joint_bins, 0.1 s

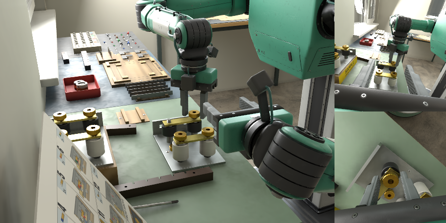R joints 87 0 -88 90 87 -92 -133, 495 144 82, 0 1 -100, -67 74 1, 40. L joints 39 46 0 71 134 -110 -64, 569 437 230, -10 -99 -5, -100 10 1, 58. Torso joints 492. Base. Camera 879 964 504, -32 -85 -42, -93 37 -3

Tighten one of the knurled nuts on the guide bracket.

129 128 127 128 129 129 123 93 128 128 128 128 128 128 128 135 127 128 128 128
